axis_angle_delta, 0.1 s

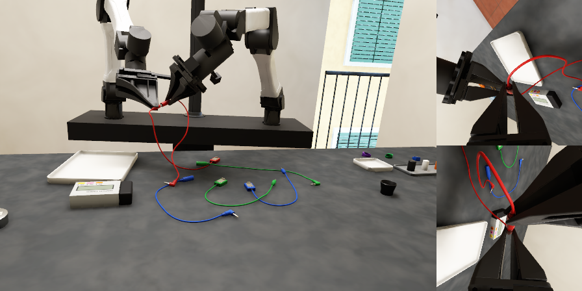R 468 -90 979, 83 17 -54, 51 19 84, 8. L 444 -55 989, 5 -73 -68, 37 65 -67, 9. Camera 1258 19 1109, -96 6 -28, 5 100 5

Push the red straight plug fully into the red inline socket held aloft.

right position: -0.2 0.1 -0.2; rotation: -0.34 0.93 0.14 0.5; gripper: 0.0
left position: -0.1 0.0 -0.2; rotation: 0.09 0.92 0.39 0.5; gripper: 0.0
